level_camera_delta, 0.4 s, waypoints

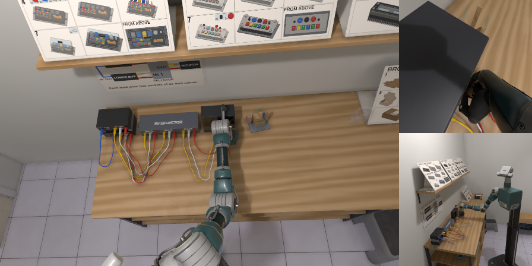R 3 1255 553, -42 89 20, 91 42 3, 0, tips 18 35 106, 21 56 108, 7 45 63, -10 43 56, -22 42 51. Base. Camera 1276, -9 91 42, 100 10 0

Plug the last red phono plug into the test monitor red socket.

R499499502500500500499t501511495i500487492m500500500r500500499l501500500 B500500500
